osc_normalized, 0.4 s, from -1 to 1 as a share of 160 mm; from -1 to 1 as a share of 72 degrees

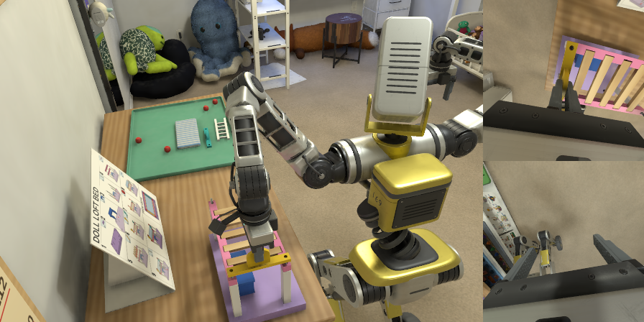R 320 -338 220, 0 0 -100, 0 -100 0, 110. L -180 448 234, 0 0 -100, 100 1 0, 7. Base. Camera -727 564 913, 79 -14 -60, -23 -97 -8

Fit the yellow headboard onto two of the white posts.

[0.000, 0.000, 0.000, 0.000, 0.000, 0.000, -1.00, 0.005, -0.002, -0.043, 0.000, 0.000, 0.000, 1.00, 0.000, 0.000, 0.000]
